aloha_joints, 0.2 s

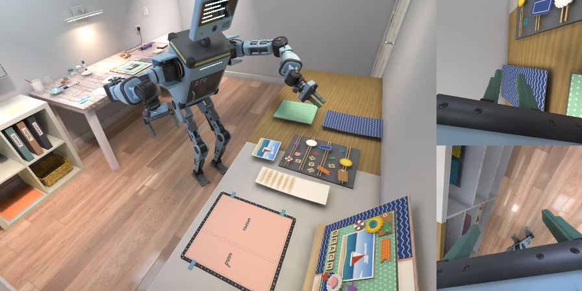R joints 127 85 -80 102 -82 92 -132, 463 -496 171, 22 13 -97, -47 -85 -22, 110. L joints 131 32 -115 76 33 -41 -5, 800 245 150, 91 5 -42, -42 0 -91, 26. Torso joints 362. Base. Camera 1381 -837 819, -64 44 -63, 61 79 -7
[2.284, 0.558, -2.000, 1.329, 0.580, -0.724, -0.084, 0.24, 2.218, 1.490, -1.397, 1.778, -1.439, 1.601, -2.310, 1.00, 0.362, 0.000, 0.000, 0.000]

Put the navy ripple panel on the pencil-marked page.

[2.269, 0.538, -2.042, 1.272, 0.786, -0.871, -0.069, 0.24, 2.219, 1.490, -1.397, 1.778, -1.438, 1.602, -2.309, 1.00, 0.362, 0.000, 0.000, 0.000]
